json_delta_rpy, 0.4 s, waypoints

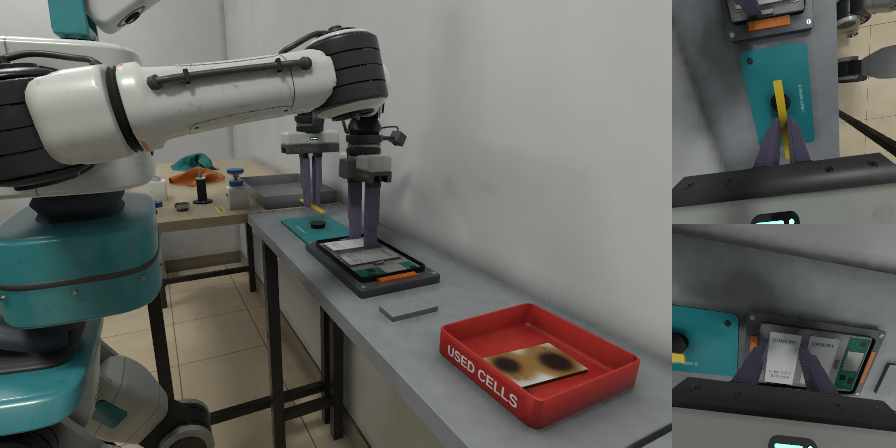R 506 -4 851, -2 -4 -100, 2 -100 4, 53. L 478 214 883, 0 -1 -100, -100 -2 0, 13. Base. Camera 160 -687 1100, 37 89 -28, 92 -39 0

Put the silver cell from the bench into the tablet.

{"right": {"position": {"x": 1.8, "y": 0.5, "z": -1.2}, "rotation": {"roll": 0.0, "pitch": -1.0, "yaw": 0.0}, "grip": 0.38}, "left": {"position": {"x": 0.3, "y": 0.0, "z": -0.2}, "rotation": {"roll": 0.5, "pitch": 0.4, "yaw": 0.2}, "grip": 0.00}, "base": {"forward": -0.2, "left": 0.0, "turn_left": 0.0}}
